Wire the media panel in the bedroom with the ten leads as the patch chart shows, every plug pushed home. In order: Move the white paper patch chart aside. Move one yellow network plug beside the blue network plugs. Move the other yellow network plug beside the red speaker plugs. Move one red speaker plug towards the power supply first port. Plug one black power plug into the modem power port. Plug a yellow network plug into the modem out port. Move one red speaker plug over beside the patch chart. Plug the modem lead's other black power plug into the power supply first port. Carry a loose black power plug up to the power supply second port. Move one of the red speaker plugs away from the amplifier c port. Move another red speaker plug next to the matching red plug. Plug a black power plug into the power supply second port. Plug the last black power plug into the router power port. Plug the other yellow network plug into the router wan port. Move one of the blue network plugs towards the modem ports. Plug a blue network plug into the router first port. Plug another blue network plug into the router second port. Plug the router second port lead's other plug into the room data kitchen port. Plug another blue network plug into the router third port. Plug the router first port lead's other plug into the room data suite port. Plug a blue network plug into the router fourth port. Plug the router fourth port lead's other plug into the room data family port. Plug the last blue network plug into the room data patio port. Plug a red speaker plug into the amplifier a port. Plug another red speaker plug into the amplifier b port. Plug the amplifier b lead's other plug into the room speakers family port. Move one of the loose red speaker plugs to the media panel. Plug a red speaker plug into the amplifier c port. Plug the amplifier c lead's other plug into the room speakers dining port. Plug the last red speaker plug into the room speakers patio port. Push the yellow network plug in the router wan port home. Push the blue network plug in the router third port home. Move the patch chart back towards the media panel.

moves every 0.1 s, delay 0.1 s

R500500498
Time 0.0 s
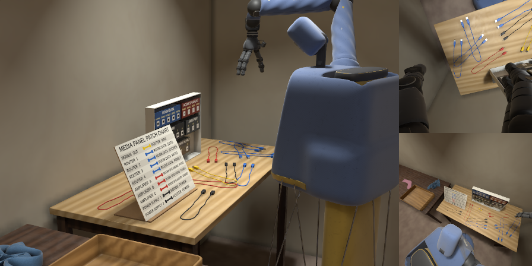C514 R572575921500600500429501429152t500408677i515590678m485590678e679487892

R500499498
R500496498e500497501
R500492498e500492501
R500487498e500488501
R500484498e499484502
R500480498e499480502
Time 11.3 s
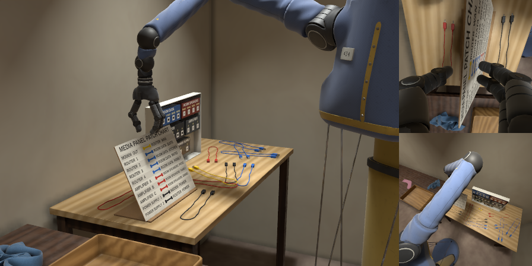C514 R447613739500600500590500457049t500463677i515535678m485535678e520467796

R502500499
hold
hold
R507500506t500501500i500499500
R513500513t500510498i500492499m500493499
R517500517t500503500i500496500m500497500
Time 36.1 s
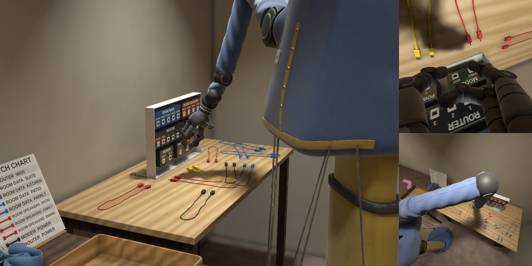C514 R487651820450586504436465432016t500455672i515513678m485475619e558472809

R524535546504528510500
R518537536504523508500
R511537523503515505500
R505532511502508502500
R502524503
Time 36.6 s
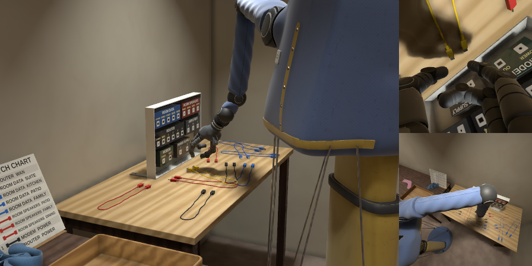C514 R497669841445578529418456462016t500455672i515513678m485475619e556493814

R501513499
R501505499
hold
R500500499
hold
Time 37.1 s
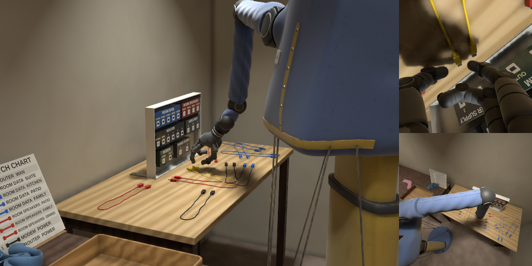C514 R497676843445578532417457464016t500455672i515513678m485475619e554499815

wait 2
R500500500
hold
R501500499500500501500
R501500499
hold
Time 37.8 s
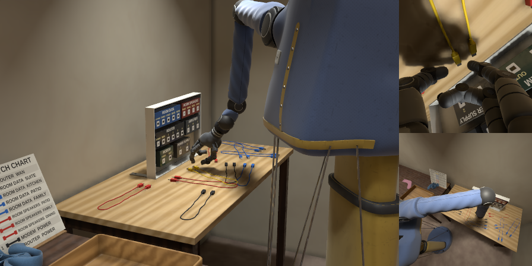C514 R497676843445577532418456464016t500455672i515513678m485475619e554500815

Rt500504499
Rt500517498
hold
hold
hold
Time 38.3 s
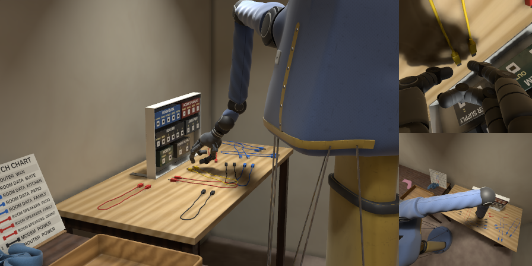C514 R497676843445577532418456464003t500467671i515513678m485475619e554500815

hold
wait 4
R502506499
R502512499
R502514500
R502513501
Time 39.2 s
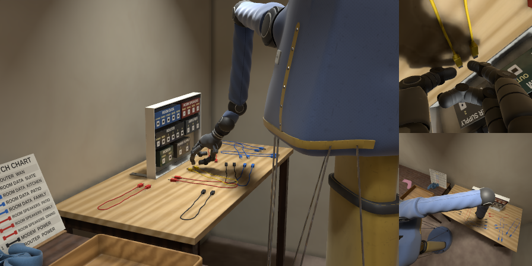C514 R497679843445577531418456464000t500471670i515513678m485475619e553503815

R502509500
R502504499
R501501500
R501502499
R501502499500501500500t500502498
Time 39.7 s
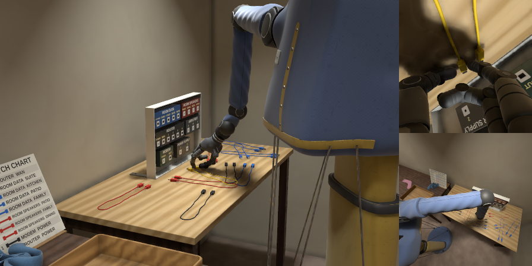C514 R498682843445577531418456464000t500472670i515513678m485475619e552506815

R501502499t500502496
R500502499t500499496
Rt500500497
Rt500499502
Rt500499503
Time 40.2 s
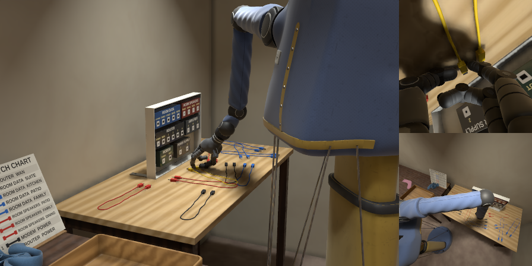C514 R498683843445577532417456464000t500473666i515513678m485475619e552507815

Rt500499504
Rt500500502
Rt500501499
R500502500501499500500t500502497
Rt500501496
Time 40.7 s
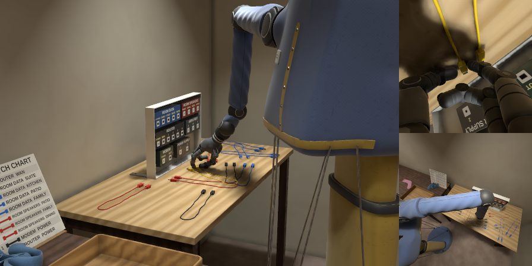C514 R498683843445577532417456464000t500474668i515513678m485475619e552506815

R501500499t500501498
Rt500498501
Rt500498504
R501500499t500497504
hold
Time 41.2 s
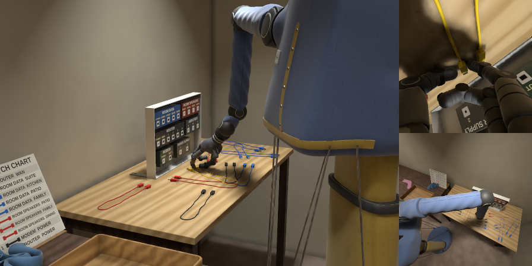C514 R498683843445577532418457463000t500474668i515513678m485475619e552507815

Rt500499501i500489494
Rt500500498i500480489
Rt500501495i500481489
Rt500499496i500482488
Rt500501495i500478485
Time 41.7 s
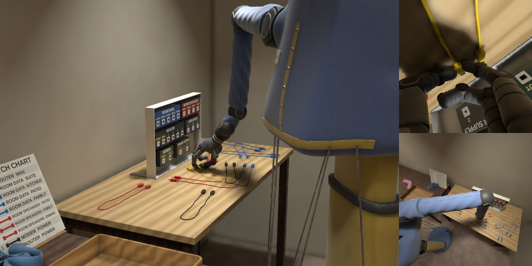C514 R498683843445577532418457463000t500471665i515500671m485475619e552507815

Rt500506495i500478484
Rt500513495i500479484
Rt500517496i500479484
Ri500479484
hold
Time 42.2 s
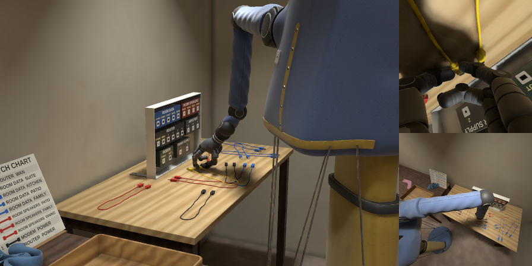C514 R498683843445577532418457463000t500470665i515497668m485475619e552507815

hold
R500492499
R501482499
R503473501500501500500
R509469502500503500500
R522474508500509500500
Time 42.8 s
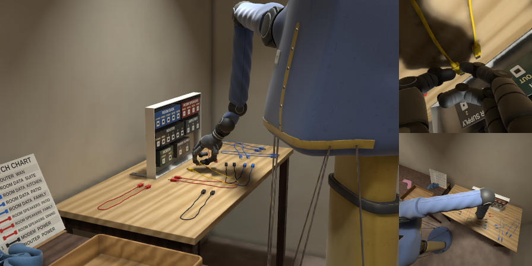C514 R498677843445577532417457464000t500470665i515497669m485475619e554501815

R536484514500516500500
R544493518500520501500
R547497519500520501500
R548498517500520500500
R548498516500521499500
